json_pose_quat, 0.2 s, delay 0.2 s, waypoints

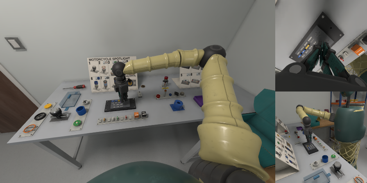R 618 -100 72, -1 0 -100, -98 -21 1, 4. Base. Head -20 39. Camera 131 -30 534, 73 -27 -63, -34 -94 0
{"arm": {"position": [0.618, -0.100, 0.072], "rotation": [0.003, 0.778, -0.628, -0.004], "gripper": 0.004}, "base": [0.000, 0.000, 0.000], "head": [-0.350, 0.680]}

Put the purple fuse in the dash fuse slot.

{"arm": {"position": [0.651, -0.114, 0.059], "rotation": [0.001, 0.632, -0.775, 0.000], "gripper": 0.000}, "base": [0.000, 0.000, 0.001]}
